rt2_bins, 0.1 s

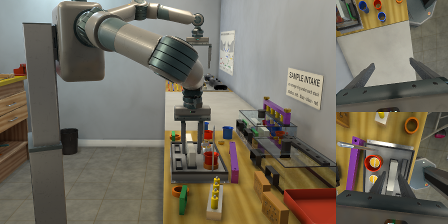R 373 -385 81, 1 1 -100, -92 40 0, 44. L 750 275 327, 0 0 -100, -89 46 0, 128. Base. Camera -164 -1388 483, 39 89 -22, 92 -40 0

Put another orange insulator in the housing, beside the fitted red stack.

0 123 121 142 128 128 128 115 128 128 128 128 128 128 0 128 128 128
